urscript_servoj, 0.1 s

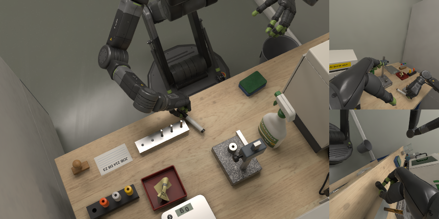R joints 30 41 -8 92 -92 97 84, 462 -289 31, 37 16 -91, -31 95 4, 4, tips 15 34 124, 16 61 125, 7 44 64, -9 41 57, -21 41 52. L joints 63 29 -26 126 61 -75 66, 422 14 353, 9 -78 -62, -91 20 -38, 96, tips 15 12 123, 21 -106 124, 4 -106 125, -13 -107 122, -28 -104 102. Torso joints 324. Camera 955 -555 1284, -39 15 -91, 44 90 -4
servoj([0.5296, 0.7190, -0.1344, 1.5976, -1.6140, 1.6847, 1.4705]) # right
rq_move(245) # right
set_thumb([0.015, 0.034, 0.124]) # right
set_index([0.016, 0.061, 0.125]) # right
set_middle([0.007, 0.044, 0.064]) # right
set_ring([-0.009, 0.041, 0.057]) # right
set_little([-0.021, 0.041, 0.052]) # right
servoj([1.0923, 0.5008, -0.4547, 2.1909, 1.0699, -1.3089, 1.1545]) # left
rq_move(0) # left
set_thumb([0.015, 0.012, 0.123]) # left
set_index([0.021, -0.106, 0.124]) # left
set_middle([0.004, -0.106, 0.125]) # left
set_ring([-0.013, -0.107, 0.122]) # left
set_little([-0.028, -0.104, 0.102]) # left
set_torso([0.324])

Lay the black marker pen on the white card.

servoj([0.5657, 0.7320, -0.1325, 1.6161, -1.5911, 1.7115, 1.5138]) # right
rq_move(255) # right
set_thumb([0.017, 0.049, 0.118]) # right
set_index([0.018, 0.046, 0.120]) # right
set_middle([0.007, 0.044, 0.063]) # right
set_ring([-0.010, 0.042, 0.057]) # right
set_little([-0.021, 0.041, 0.051]) # right
